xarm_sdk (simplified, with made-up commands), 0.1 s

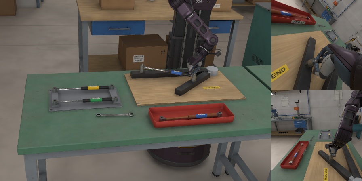R 518 -109 66, 0 0 -100, 46 -89 0, 3, tips 10 27 90, 15 48 92, 6 38 52, -9 35 47, -18 35 43. Base. Camera 2119 -576 843, -87 9 -48, 7 100 6
arm.set_servo_cartesian([518.2, -109.3, 65.9, 179.9, 0.3, 27.6])
arm.set_gripper_position(31)
arm.move_thumb(10.4, 27.2, 89.6)
arm.move_index(15.5, 47.7, 91.9)
arm.move_middle(5.6, 37.9, 52.3)
arm.move_ring(-8.9, 35.5, 47.0)
arm.move_little(-18.2, 34.9, 42.8)
base.move(0.0, 0.0, 0.0)

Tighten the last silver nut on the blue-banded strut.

arm.set_servo_cartesian([520.1, -107.0, 65.8, 179.9, 0.2, 27.7])
arm.set_gripper_position(124)
arm.move_thumb(11.5, 19.6, 91.1)
arm.move_index(14.5, 55.3, 91.8)
arm.move_middle(5.6, 37.5, 54.2)
arm.move_ring(-9.0, 35.6, 48.3)
arm.move_little(-18.0, 35.0, 43.9)
